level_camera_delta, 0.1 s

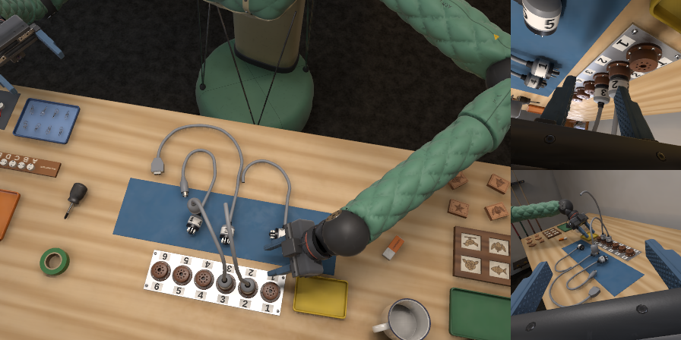R -461 780 546, 73 7 -67, -68 0 -74, 110. L 34 985 190, -65 76 -10, 13 -2 -99, 46. Camera 1863, 0 93 38, 100 0 0

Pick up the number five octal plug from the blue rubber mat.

R501500499500500500500 L502498513501505480500
